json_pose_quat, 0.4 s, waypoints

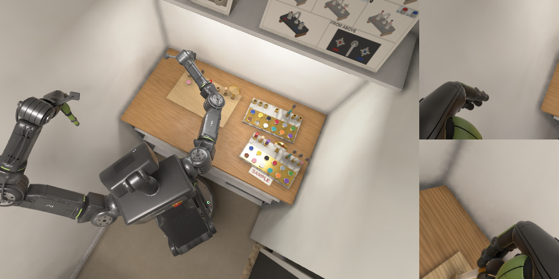R 666 -449 134, 0 0 -100, 82 -57 0, 4, tips 16 35 123, 24 53 125, 7 54 125, -10 40 61, -21 40 55. L 401 128 535, 0 0 -100, -100 0 0, 96, tips 15 12 123, 21 -106 124, 4 -106 125, -13 -107 122, -28 -104 102. Base. Camera -180 -152 1304, 28 -15 -95, -48 -88 0
{"right": {"position": [0.666, -0.449, 0.134], "rotation": [0.001, -0.887, -0.461, 0.000], "gripper": 0.004, "thumb": [0.016, 0.035, 0.123], "index": [0.024, 0.053, 0.125], "middle": [0.007, 0.054, 0.125], "ring": [-0.010, 0.040, 0.061], "little": [-0.021, 0.040, 0.055]}, "left": {"position": [0.401, 0.128, 0.535], "rotation": [0.002, 0.706, -0.708, 0.001], "gripper": 0.096, "thumb": [0.015, 0.012, 0.123], "index": [0.021, -0.106, 0.124], "middle": [0.004, -0.106, 0.125], "ring": [-0.013, -0.107, 0.122], "little": [-0.028, -0.104, 0.102]}, "base": [0.000, 0.000, 0.000]}

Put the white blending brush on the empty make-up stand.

{"right": {"position": [0.638, -0.483, 0.210], "rotation": [0.001, -0.890, -0.455, -0.001], "gripper": 0.000, "thumb": [0.016, 0.044, 0.121], "index": [0.023, 0.048, 0.123], "middle": [0.006, 0.049, 0.123], "ring": [-0.010, 0.040, 0.058], "little": [-0.021, 0.041, 0.052]}, "left": {"position": [0.401, 0.129, 0.535]}}
